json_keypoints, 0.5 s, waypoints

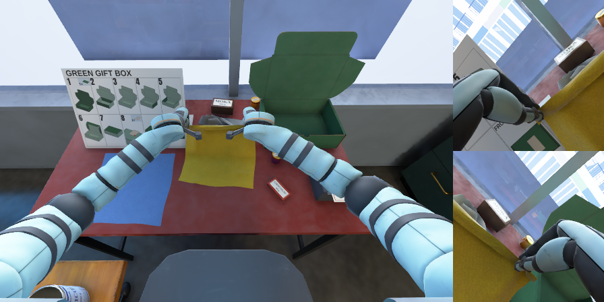R 587 -73 932, 28 -1 -96, 96 0 28, 0, tips 13 34 106, 14 46 106, 5 38 53. L 602 145 919, 31 -1 -95, -95 0 -31, 0, tips 13 -32 106, 16 -43 105, 5 -38 53. Base. Head 0 52. Camera 88 0 1464, 58 0 -81, 0 -100 0
{"right": {"points": [552.9, -72.3, 1047.0, 577.0, -73.0, 929.0, 596.2, -72.9, 934.6], "thumb": [12.6, 33.7, 106.0], "index": [13.6, 45.7, 106.1], "middle": [5.3, 37.8, 53.0]}, "left": {"points": [564.2, 146.1, 1032.6, 592.4, 145.4, 915.5, 611.4, 145.5, 921.8], "thumb": [13.4, -31.7, 106.0], "index": [15.6, -42.6, 105.5], "middle": [5.3, -37.8, 52.7]}, "base": [0.0, 0.0, 0.000], "head": [-0.002, 0.909]}

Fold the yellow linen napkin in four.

{"right": {"points": [571.8, -74.8, 1026.2, 600.0, -74.6, 909.2, 619.0, -74.5, 915.4], "thumb": [13.6, 51.4, 100.0], "index": [16.6, 30.0, 99.5], "middle": [5.3, 37.8, 52.9]}, "left": {"points": [577.9, 144.8, 1005.7, 614.1, 144.1, 890.9, 632.6, 144.2, 898.4], "thumb": [13.7, -48.6, 100.4], "index": [16.5, -28.6, 99.7], "middle": [5.3, -37.8, 52.6]}, "base": [-0.2, -0.2, 0.000]}
